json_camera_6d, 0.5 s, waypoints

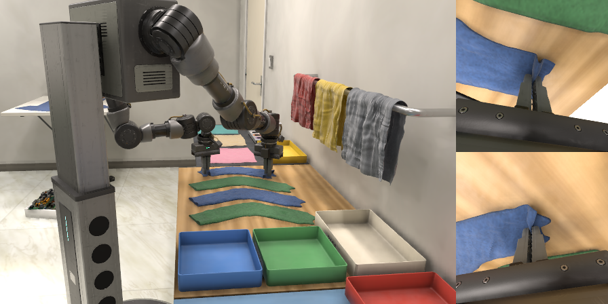R 166 87 1592, -1 96 28, 88 14 -46, 3. L -94 79 1610, -1 96 28, -90 11 -43, 4. Base. Camera 537, 1 -96 -28
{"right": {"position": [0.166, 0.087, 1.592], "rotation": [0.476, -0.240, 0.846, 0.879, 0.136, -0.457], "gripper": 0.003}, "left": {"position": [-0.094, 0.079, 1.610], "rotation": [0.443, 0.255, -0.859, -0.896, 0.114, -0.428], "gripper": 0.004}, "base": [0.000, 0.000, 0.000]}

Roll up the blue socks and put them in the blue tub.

{"right": {"position": [0.164, 0.091, 1.594], "rotation": [0.476, -0.236, 0.847, 0.879, 0.138, -0.456], "gripper": 0.002}, "left": {"position": [-0.092, 0.082, 1.612], "rotation": [0.444, 0.254, -0.859, -0.896, 0.115, -0.429], "gripper": 0.003}, "base": [0.000, 0.000, 0.000]}
